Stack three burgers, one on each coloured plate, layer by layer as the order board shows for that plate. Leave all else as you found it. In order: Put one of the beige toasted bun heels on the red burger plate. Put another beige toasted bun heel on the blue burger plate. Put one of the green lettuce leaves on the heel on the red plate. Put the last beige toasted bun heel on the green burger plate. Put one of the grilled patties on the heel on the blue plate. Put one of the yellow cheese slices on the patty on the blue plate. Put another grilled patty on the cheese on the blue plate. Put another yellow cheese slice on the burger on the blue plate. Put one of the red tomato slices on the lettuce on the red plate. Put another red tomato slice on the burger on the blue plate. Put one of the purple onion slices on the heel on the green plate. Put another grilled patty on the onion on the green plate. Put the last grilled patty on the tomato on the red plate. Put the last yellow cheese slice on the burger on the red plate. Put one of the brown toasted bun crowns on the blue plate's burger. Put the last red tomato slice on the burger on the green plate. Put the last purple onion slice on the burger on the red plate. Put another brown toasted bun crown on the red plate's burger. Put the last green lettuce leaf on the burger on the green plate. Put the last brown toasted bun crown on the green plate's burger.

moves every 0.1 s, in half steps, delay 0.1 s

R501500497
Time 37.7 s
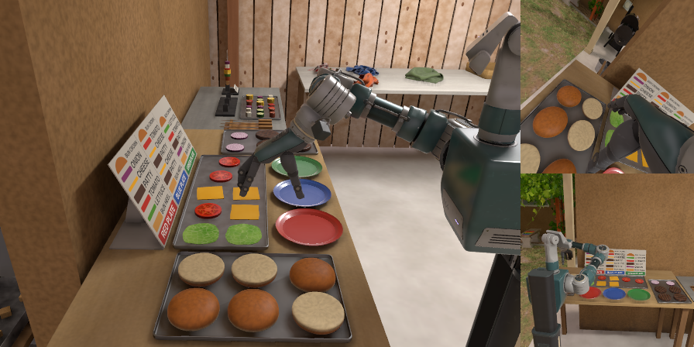C526 R512604436501600500400501509096t515488623i521606624m504606625r487607622l472604602e551569515

R501496497
R501488497e500490500
R503476497e500478500
R503466497e500466500
R503456497e500460500
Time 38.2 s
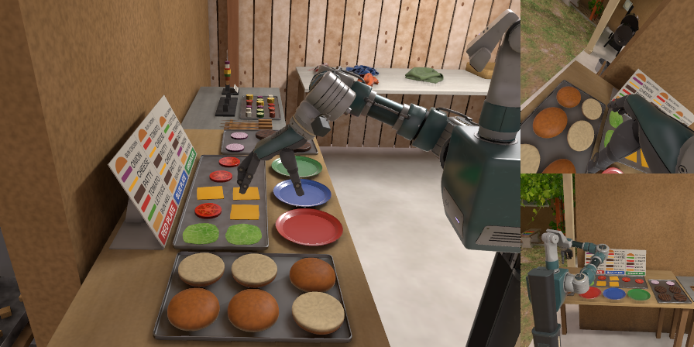C526 R512600436501600500400501509096t515488623i521606624m504606625r487607622l472604602e551565515

R502446499e500454500
R502448499e500454500
R501452497e500456500
R503460497e500460500
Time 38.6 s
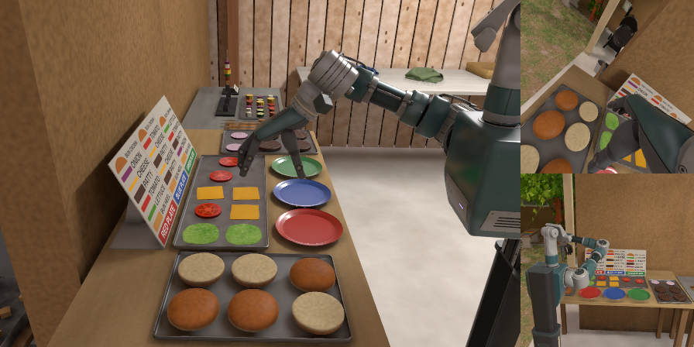C526 R512590436501600500400501509096t515488623i521606624m504606625r487607622l472604602e551555515

R503458497e500460500
R501460497e498462501
R501454497e500458500
R503460497e500462500
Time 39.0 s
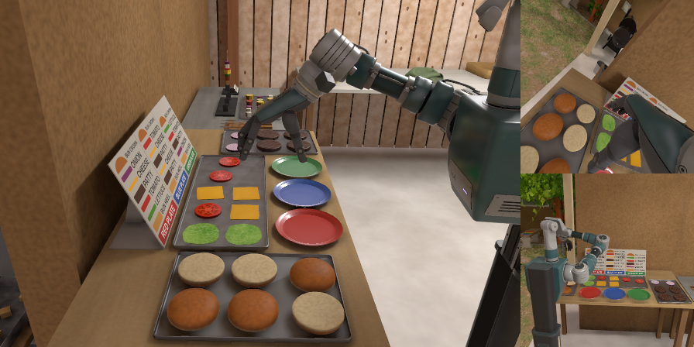C526 R512582436501600500400501509096t515488623i521606624m504606625r487607622l472604602e551546515

R503462497e500464500
R503464497e498466501
R501460497e498460501
R501456497e500456500
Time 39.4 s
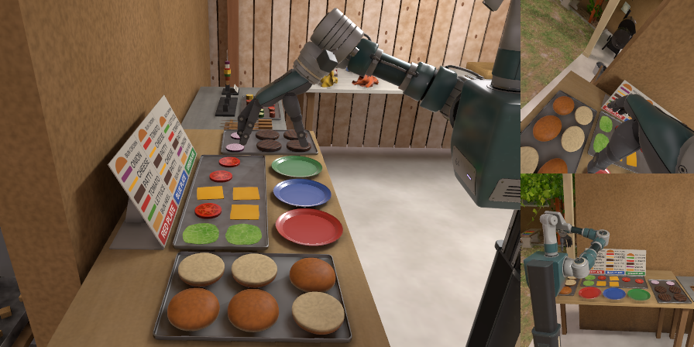C526 R512574436501600500400501509096t515488623i521606624m504606625r487607622l472604602e551538515

R501456497e500458500
R503458497e500460500
R503460497e500462500
R503462497e498464501
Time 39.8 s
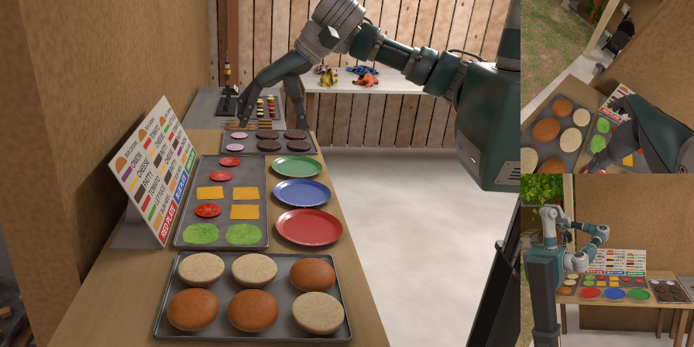C526 R512565436501600500400501509096t515488623i521606624m504606625r487607622l472604602e551529514

R501460497e498462501
R501460497e498460501
R503466497e499462503
R503478497e499474503
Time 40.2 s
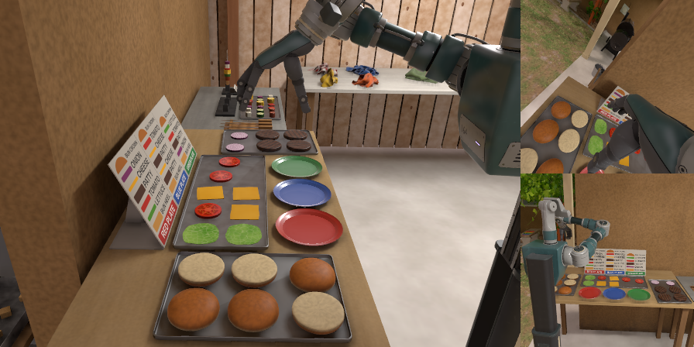C526 R512556436501600500400501509096t515488623i521606624m504606625r487607622l472604602e551521515

hold
hold
hold
hold
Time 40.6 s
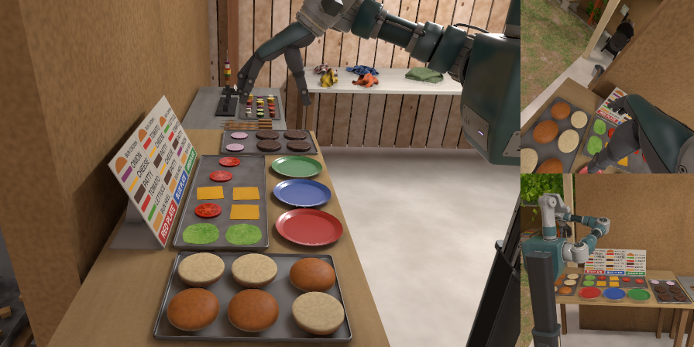C526 R512555436501600500400501509096t515488623i521606624m504606625r487607622l472604602e551520515

R503496497
B500499501
B505493509
B513483524
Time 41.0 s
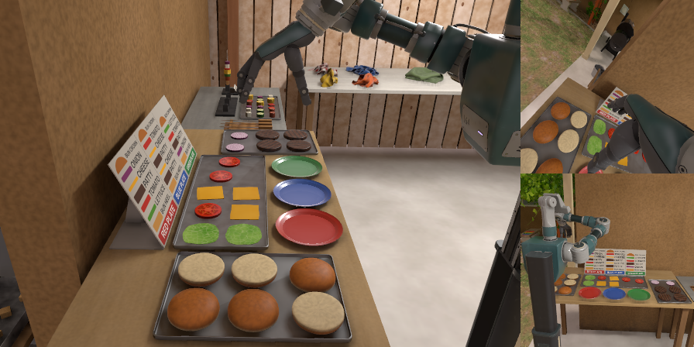C526 R512555436501600500400501509096t515488623i521606624m504606625r487607622l472604602e550519515

B520474537
B520474538
B513482524
hold
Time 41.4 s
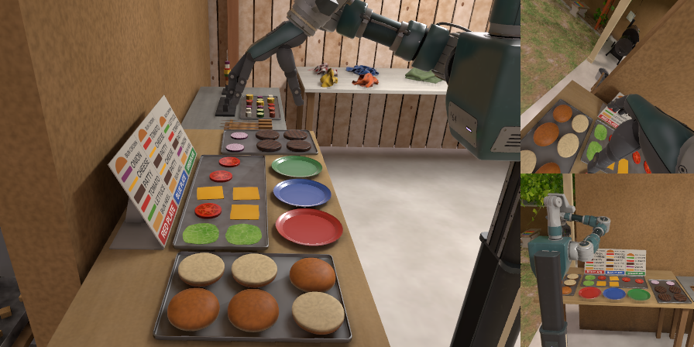C526 R506555435501600500400501499096t515488623i521606624m504606625r487607622l472604602e537520516

hold
hold
hold
hold
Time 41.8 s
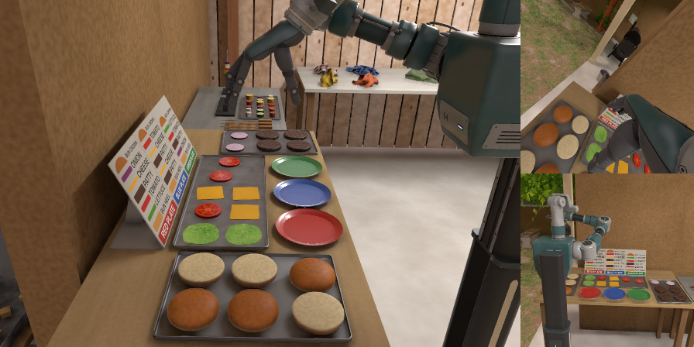C526 R508554433500600500400500499096t515488623i521606624m504606625r487607622l472604602e538519516

hold
hold
hold
hold
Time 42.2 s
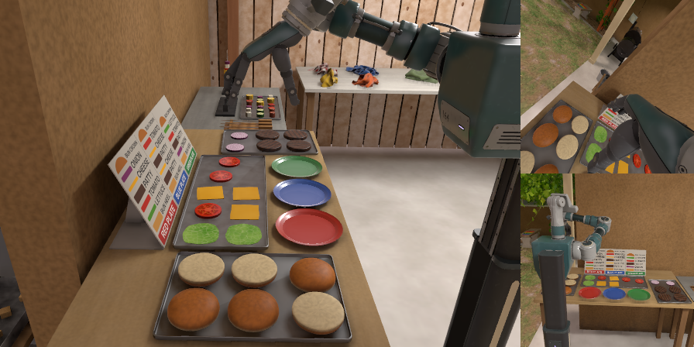C526 R506555434501600500400501499096t515488623i521606624m504606625r487607622l472604602e538519516

hold
hold
Rt500496499i500505498m500502499r500501500
Rt500488495i500514493m500509495r500506497l500502498
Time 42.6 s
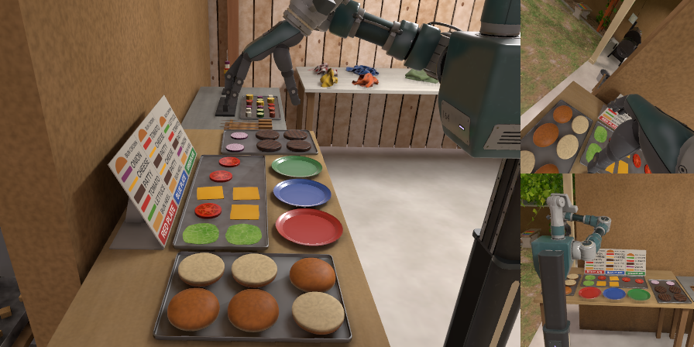C526 R507555434501600500400501499096t515487623i521607624m504607625r487607622l472604602e538519516

Rt499482489i500522486m500517489r500514492l499509494
Rt501481486i500519485m500518487r500516489l499513490
Rt504487488m500511491r500516488l497518483
Rt500494493m500508493l498513487
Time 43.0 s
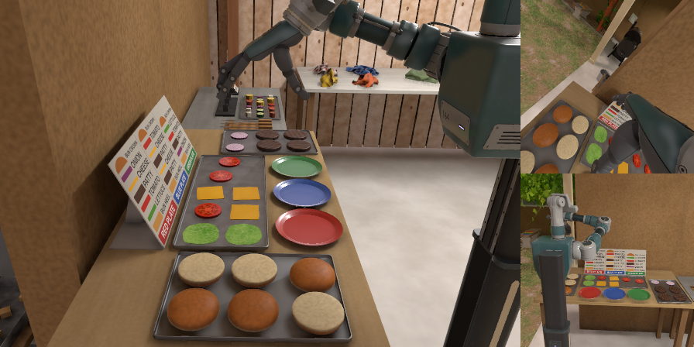C526 R507555434501600500400501499096t517465608i521629609m504626611r487627609l470619590e538519516

Rr500506494
Rr500503497l499504495
hold
R505502496499500498500
R508510491494500494500
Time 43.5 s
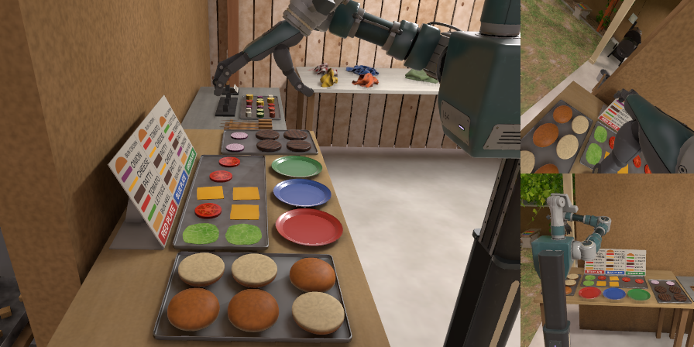C526 R507555434501600500400501499096t515464606i521630607m504630608r487631605l469624584e538519516

R514518485488502489500e497512505
R522526478484504482500e497512505
R531532471479504473500e497514505
R538538463473506467500e496522508
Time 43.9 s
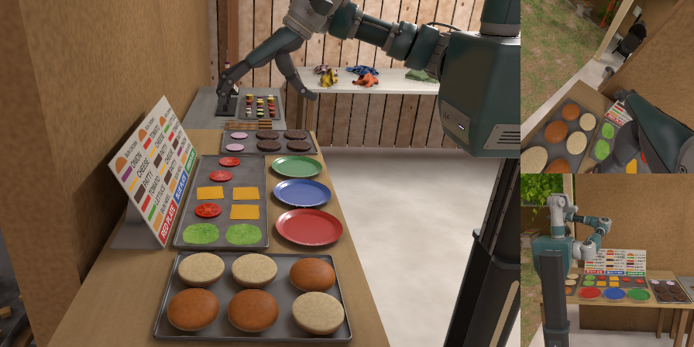C526 R510559431511599491401511500096t515464606i521630607m504630608r487631605l469624585e537522517

R546540458466512460500e495530512
R554538453462516453500e495532510
R561532449459520444500e495536512
R567524445459526436500e496540514
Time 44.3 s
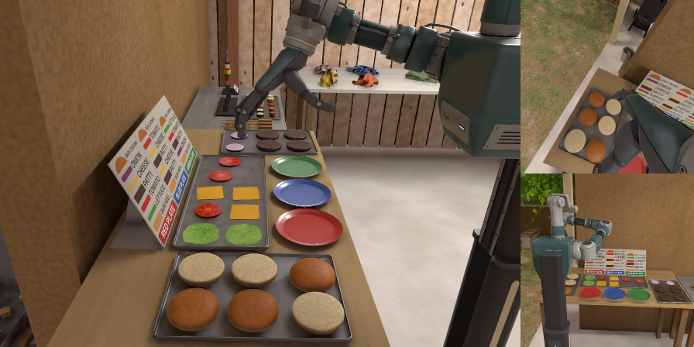C526 R521567421538586466409542503096t515464606i521630607m504630608r487631605l469624585e536528519

R566514443456532428500e498540513
R563502442458538419500e499542515
R553488443459544410500e499550515
R539476446461550403500e500552515
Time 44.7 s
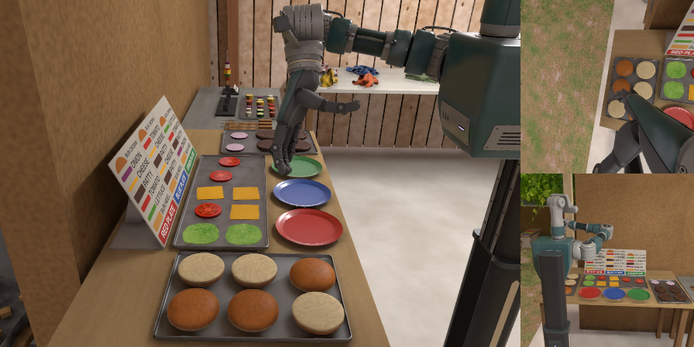C526 R537566407561534429453588502096t515464606i521630607m504630608r487631605l469624585e536537522

R520468452465556396500e502558518
R500464460469558388500e505556522
R477466467473560381500e508556518
R451482478479562374500e509562516
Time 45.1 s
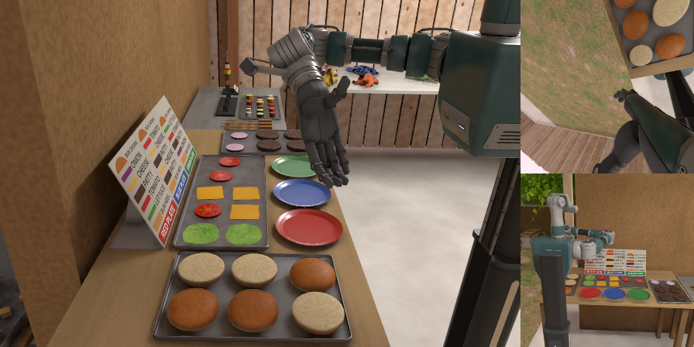C526 R537558398536483408518598488096t515464606i521630607m504630608r487631605l469624585e536548525

R431494486484562371500e512558517
R418522499487560368500e514562517
R409542510489560367500e516556518
R408570521493558366500e518554517
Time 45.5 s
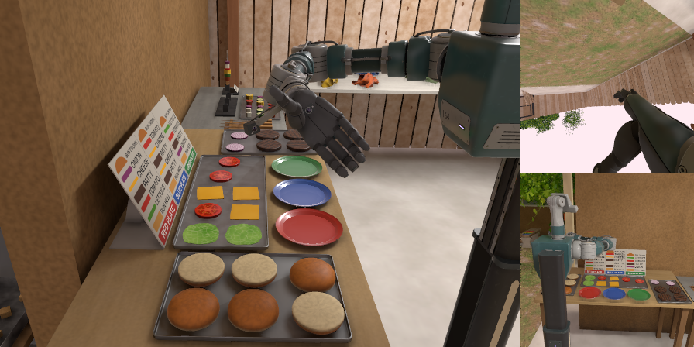C526 R519558397467472410578545457096t515464606i521630607m504630608r487631605l469624585e539559529

R415596531496558367500e520554517
R427620540498558368500e520548517
R440638548499560372500e520542517
R455648556503562377500e519538515
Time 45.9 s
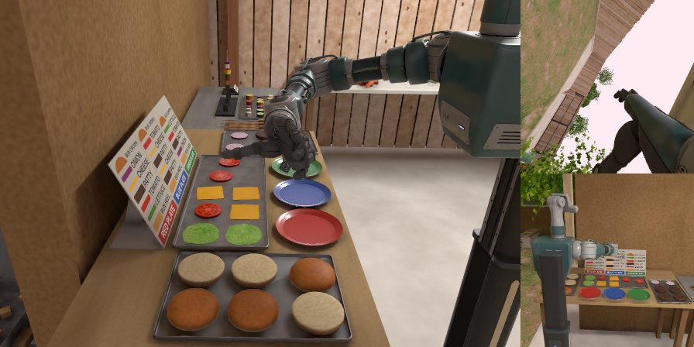C526 R498586406429534438551465422096t515464606i521630607m504630608r487631605l469624585e543568532

R474648563507560389500e519532513
R491640566511556402500
R504624566513554416500
R512608565517550428500
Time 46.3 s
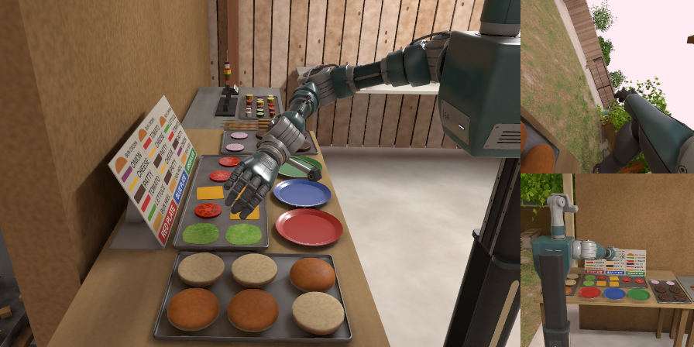C526 R495614419450579465491455411096t515464606i521630607m504630608r487631605l469624585e547574535

R517590562519544440500e504502507
R518574557518538450500e502498506
R520562550516534459500e501500504
R520550544515528468500e501500504
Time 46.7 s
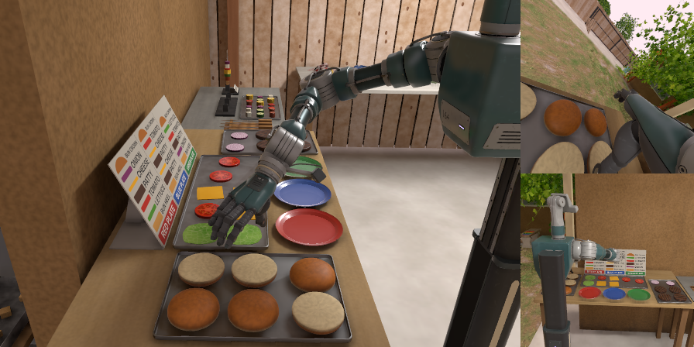C526 R500635435484598489446482418096t515464606i521630607m504630608r487631605l469624585e548576536

R518536536513524475500
R515526527510518480500
R512518517508512487500
R507510508505506494500
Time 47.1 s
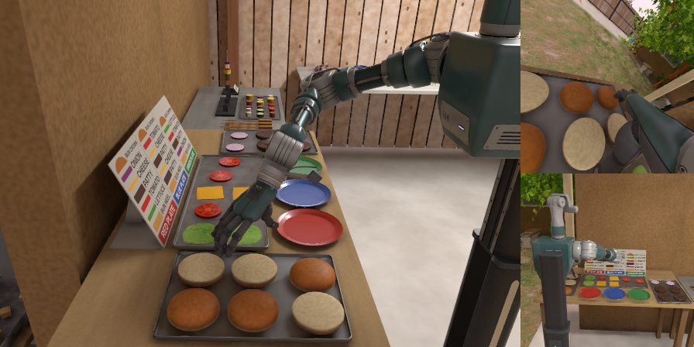C526 R503641441498600498434497425096t515464606i521630607m504630608r487631605l469624585e548576537

R505502503501502497500
hold
hold
R501500497
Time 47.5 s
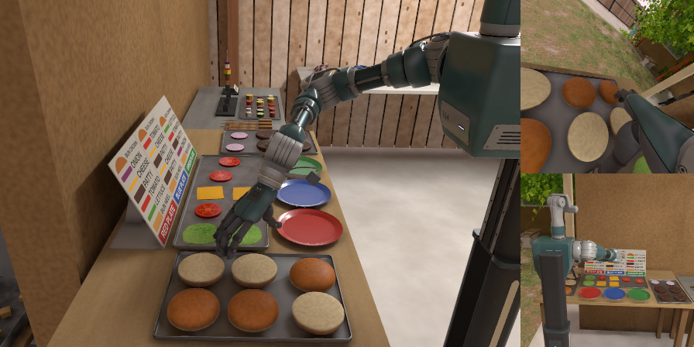C526 R504642442499600499433499426096t515464606i521630607m504630608r487631605l469624585e548576537

hold
hold
R503500495
hold
R503498497
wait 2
R501508497t500503503i500496503m500497503r500496503l502496504
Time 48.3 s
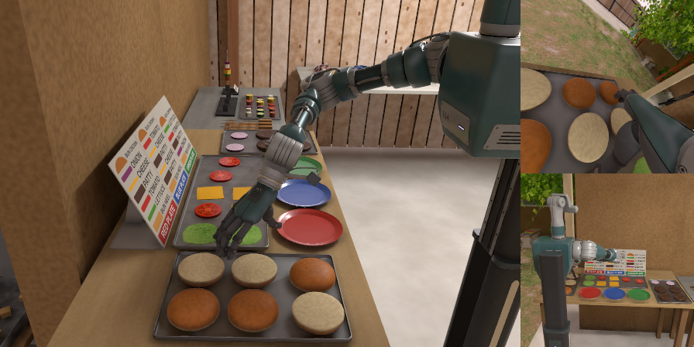C526 R504642442499600499433499426096t515464606i521630607m504630608r487631605l469624585e548576537

R503516497t500509508i500490508m500491508r500491508l502492509
R503522497t500511510i500488510m500488510r500488510l502490510
R503524495t500509507i500489508m500488508r500489509l501495505
R503528495t500507505i500494504m500494504r500494504l500497503
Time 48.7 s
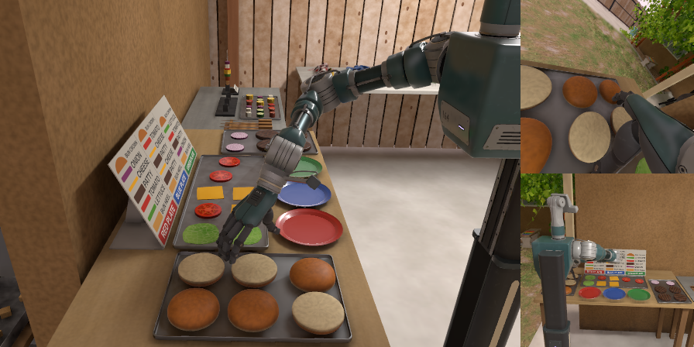C526 R504645442499600499433499426096t515473615i521620616m504620617r487621614l472615595e549578536

R503530495t500502502i500498501m500499500r500496502
R503532497t500498498i500497501m500499500l500499501
R501530497i500499501m500499501
R501526497t500501500
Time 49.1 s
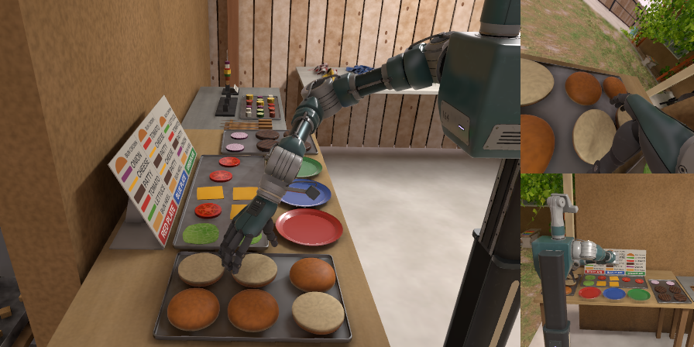C526 R504652441499600499433499426096t515476617i521614619m504616619r487615617l472613596e549582534

R501524497t500504502i500501500m500501500
R501520497t500507503i500496501m500498500
R501516497t500501501i500499500m500499501
R503512497t500501501i500499501m500499501
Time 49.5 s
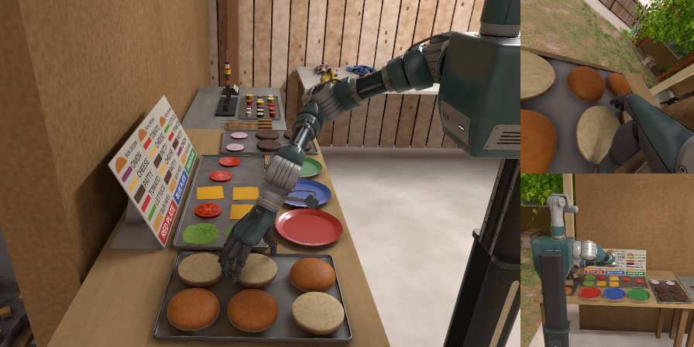C526 R504656441499600499433499426096t515480618i521612620m504615620r487615617l472612596e550584533

R504508499t500504502i500498501m500499501e497498497
R502504499t500500499i500501500m500501500
Ri500502499m500501500
Rt500497499
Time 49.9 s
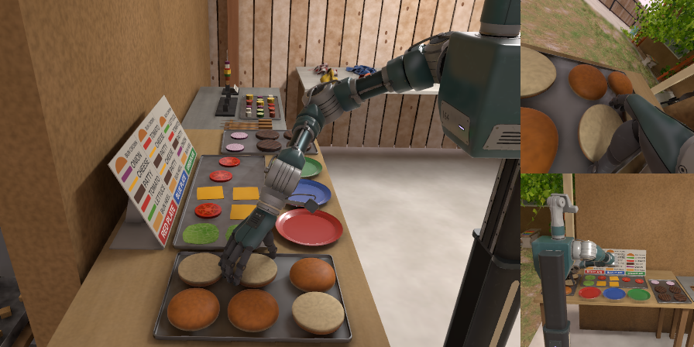C526 R504658441499600499433498426096t515481619i521613620m504615621r487615617l472612596e550584533

hold
hold
hold
R503500497
R503502497
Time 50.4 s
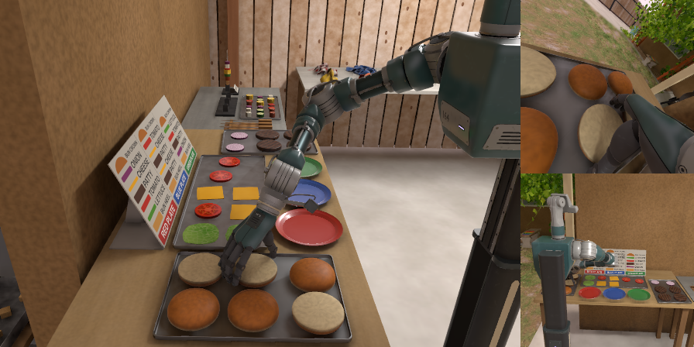C526 R504658441499600499433499426096t515479618i521614619m504615621r487615617l472612596e550584533

hold
R502502499
R502504499
hold
